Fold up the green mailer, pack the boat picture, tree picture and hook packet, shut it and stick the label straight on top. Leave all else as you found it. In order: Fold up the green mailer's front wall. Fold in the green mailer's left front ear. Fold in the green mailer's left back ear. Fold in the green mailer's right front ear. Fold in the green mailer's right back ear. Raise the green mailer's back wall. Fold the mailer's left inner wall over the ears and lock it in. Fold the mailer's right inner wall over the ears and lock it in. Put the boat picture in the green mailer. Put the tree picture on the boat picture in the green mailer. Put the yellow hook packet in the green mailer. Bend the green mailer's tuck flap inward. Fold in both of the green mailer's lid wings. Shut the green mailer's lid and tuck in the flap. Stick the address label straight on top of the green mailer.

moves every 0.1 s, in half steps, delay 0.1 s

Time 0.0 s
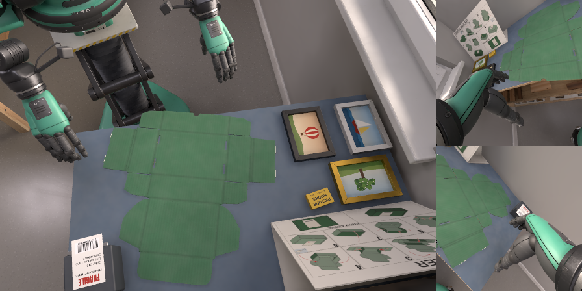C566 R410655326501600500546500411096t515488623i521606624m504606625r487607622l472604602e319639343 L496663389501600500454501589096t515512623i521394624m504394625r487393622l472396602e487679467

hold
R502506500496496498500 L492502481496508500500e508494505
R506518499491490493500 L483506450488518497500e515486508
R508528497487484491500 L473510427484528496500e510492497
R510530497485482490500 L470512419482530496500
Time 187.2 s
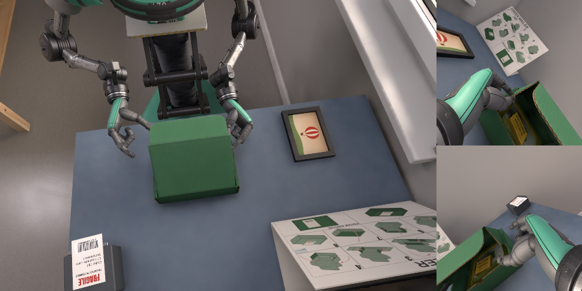C566 R447670328577536447445496417051t515502624i515592626m506544575r490540566l478539559e359681423 L508675328462514408407491537000t517461624i516448625m506455563r490457556l478458551e525692459

R487482491505470529500
R489482491505470529500
R491480493505470529500
R493476493503472528500
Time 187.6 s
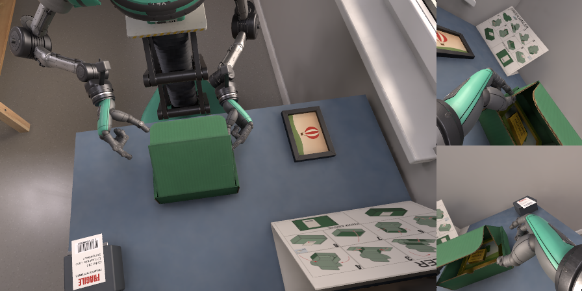C566 R444668327577553465464490407052t515501624i515592626m506544575r490540566l478539559e347667412 L508675328462514408407491537000t517461624i516448625m506455563r490457556l478458551e525692459

R497472494503474528500
R500470496501474530500
R508462497499476532500
R516454502497478534500 Lt505477490i504520491
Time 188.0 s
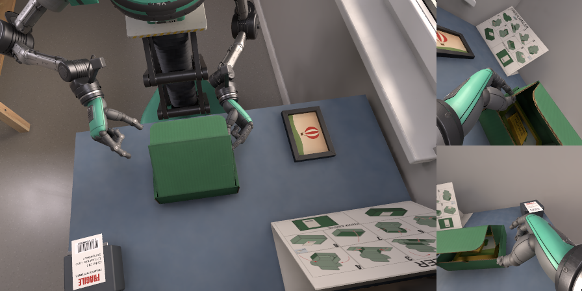C566 R443664327571566478482487402052t515501624i515592626m506544575r490540566l478539559e343655404 L508675328462514408407491537000t517461624i516448625m506455563r490457556l478458551e525692459

R530442505493480533500
R540436506490482535500e546482428 L500504498
R548438505488484535500
R552448501490488537500 L500504498502502500500
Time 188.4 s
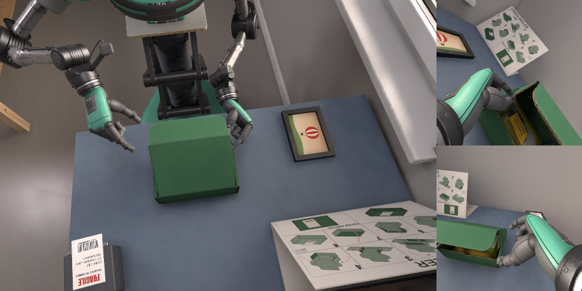C566 R447654327557581485501481402052t515501624i515592626m506544575r490540566l478539559e348651392 L508675328462514408407491537000t516461624i516448625m506455563r490457556l478458551e525692459

R561462496492490537500
R571474491494490538500
R582488486498492540500
R588500483498494540500
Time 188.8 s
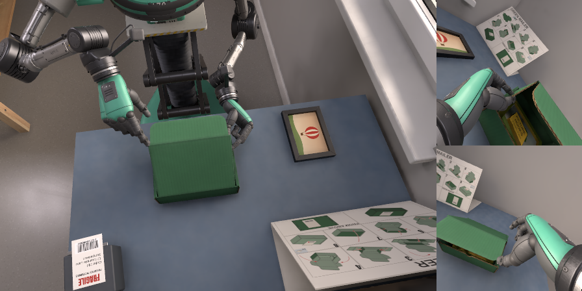C566 R459645327533593484516477404052t515501624i515592626m506544575r490540566l478539559e365647376 L508675328463514408407491537000t516461624i516448625m506455563r490457556l478458551e525692459

R594506481498494540500
R580508486499496534500e600458464
R547504493498498520500
hold
